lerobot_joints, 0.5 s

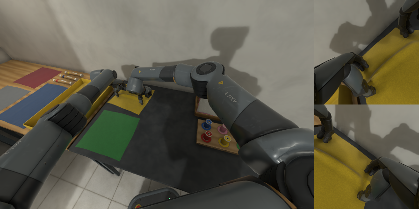R joints 86 24 -96 54 -117 68 -85, 680 -46 0, 0 -1 -100, 82 -58 1, 61, tips 16 8 123, 27 85 125, 6 85 124, -13 40 67. L joints 70 15 -50 25 74 -45 -22, 787 112 0, 2 1 -100, -82 57 -1, 60, tips 16 -8 124, 27 -85 125, 6 -85 124, -13 -40 66. Torso joints 617. Base. Head -12 48. Camera 125 -17 555, 66 -14 -74, -21 -98 0
{"right_j1.pos": 86.1, "right_j2.pos": 23.9, "right_j3.pos": -96.4, "right_j4.pos": 54.5, "right_j5.pos": -117.1, "right_j6.pos": 68.2, "right_j7.pos": -85.1, "right_grip.pos": 63, "right_thumb_x.pos": 16.4, "right_thumb_y.pos": 8.1, "right_thumb_z.pos": 123.3, "right_index_x.pos": 27.0, "right_index_y.pos": 85.1, "right_index_z.pos": 124.6, "right_middle_x.pos": 5.6, "right_middle_y.pos": 85.4, "right_middle_z.pos": 124.3, "right_ring_x.pos": -13.1, "right_ring_y.pos": 40.0, "right_ring_z.pos": 66.7, "left_j1.pos": 70.1, "left_j2.pos": 15.3, "left_j3.pos": -50.0, "left_j4.pos": 25.1, "left_j5.pos": 74.2, "left_j6.pos": -45.5, "left_j7.pos": -21.8, "left_grip.pos": 63, "left_thumb_x.pos": 16.4, "left_thumb_y.pos": -8.4, "left_thumb_z.pos": 123.8, "left_index_x.pos": 27.0, "left_index_y.pos": -85.0, "left_index_z.pos": 124.8, "left_middle_x.pos": 5.6, "left_middle_y.pos": -85.1, "left_middle_z.pos": 124.5, "left_ring_x.pos": -13.1, "left_ring_y.pos": -39.8, "left_ring_z.pos": 66.4, "t1.pos": 617.3, "forward.pos": 0.0, "left.pos": 0.0, "turn_left.pos": 0.0, "pan.pos": -11.9, "tilt.pos": 48.1}

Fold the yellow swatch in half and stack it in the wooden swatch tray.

{"right_j1.pos": 85.8, "right_j2.pos": 23.5, "right_j3.pos": -96.6, "right_j4.pos": 53.8, "right_j5.pos": -117.3, "right_j6.pos": 68.0, "right_j7.pos": -85.1, "right_grip.pos": 40, "right_thumb_x.pos": 16.7, "right_thumb_y.pos": 20.6, "right_thumb_z.pos": 123.7, "right_index_x.pos": 26.0, "right_index_y.pos": 72.5, "right_index_z.pos": 124.6, "right_middle_x.pos": 5.6, "right_middle_y.pos": 72.7, "right_middle_z.pos": 124.4, "right_ring_x.pos": -13.3, "right_ring_y.pos": 40.0, "right_ring_z.pos": 66.6, "left_j1.pos": 71.9, "left_j2.pos": 13.6, "left_j3.pos": -52.7, "left_j4.pos": 20.3, "left_j5.pos": 79.0, "left_j6.pos": -44.3, "left_j7.pos": -24.8, "left_grip.pos": 41, "left_thumb_x.pos": 16.6, "left_thumb_y.pos": -20.4, "left_thumb_z.pos": 123.7, "left_index_x.pos": 26.0, "left_index_y.pos": -73.1, "left_index_z.pos": 124.7, "left_middle_x.pos": 5.6, "left_middle_y.pos": -72.9, "left_middle_z.pos": 124.4, "left_ring_x.pos": -13.2, "left_ring_y.pos": -39.8, "left_ring_z.pos": 66.6, "t1.pos": 616.8, "forward.pos": 0.0, "left.pos": 0.0, "turn_left.pos": 0.0, "pan.pos": -11.8, "tilt.pos": 48.1}
